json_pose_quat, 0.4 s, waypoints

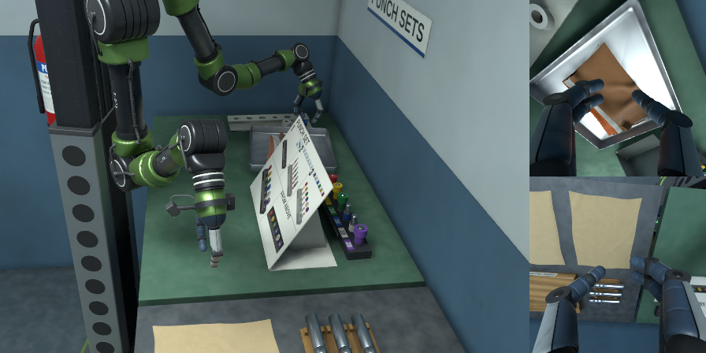R 307 -477 1098, 0 0 -100, -37 93 0, 34, tips 0 -26 146, 12 25 147, -12 25 147. L 501 528 944, 0 0 -100, 84 -54 0, 39, tips 0 29 145, 12 -27 147, -12 -28 147. Base. Camera 453 -1310 1798, -5 85 -52, 100 8 4
{"right": {"position": [0.307, -0.477, 1.098], "rotation": [0.001, 0.189, -0.982, 0.001], "gripper": 0.034, "thumb": [0.000, -0.026, 0.146], "index": [0.012, 0.025, 0.147], "middle": [-0.012, 0.025, 0.147]}, "left": {"position": [0.501, 0.528, 0.944], "rotation": [0.002, 0.877, 0.481, -0.001], "gripper": 0.039, "thumb": [0.000, 0.029, 0.145], "index": [0.012, -0.027, 0.147], "middle": [-0.012, -0.028, 0.147]}, "base": [0.000, 0.000, 0.000]}

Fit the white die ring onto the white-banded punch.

{"right": {"middle": [-0.012, 0.026, 0.147]}, "left": {"position": [0.426, 0.675, 0.894], "rotation": [0.001, 0.722, 0.691, -0.003]}}
